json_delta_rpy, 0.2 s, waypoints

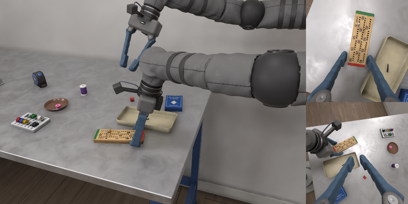R 780 -97 205, 34 42 -84, 93 -27 24, 18. L 730 22 18, 27 4 -96, 14 -99 0, 62. Camera 525 663 523, 20 -84 -50, -98 -21 -3

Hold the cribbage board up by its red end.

{"right": {"position": {"x": 0.6, "y": 0.1, "z": -0.3}, "rotation": {"roll": 0.0, "pitch": -0.6, "yaw": 0.1}}, "left": {"position": {"x": 0.1, "y": 0.2, "z": -2.2}, "rotation": {"roll": 0.1, "pitch": 0.0, "yaw": -0.2}, "grip": 0.42}}
